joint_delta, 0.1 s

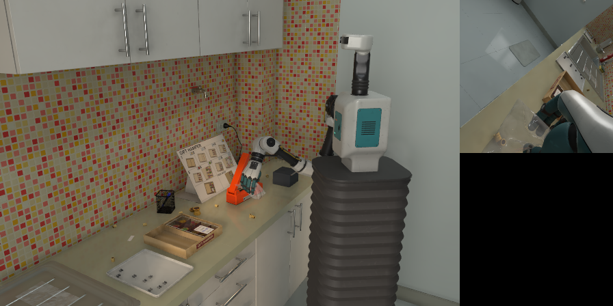R joints 5 8 122 36 -100 -52, 401 -182 141, 11 -10 -99, 42 91 -4, 17, tips 15 27 124, 21 60 126, 4 59 125, -13 54 122, -28 56 109. Torso joints 438. Base. Camera 579 1553 860, -4 -96 -29, -100 5 -2

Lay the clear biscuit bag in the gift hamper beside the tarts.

R602470397490482499498t500502500i500500500m500500500r500500500l500499500 B500500500
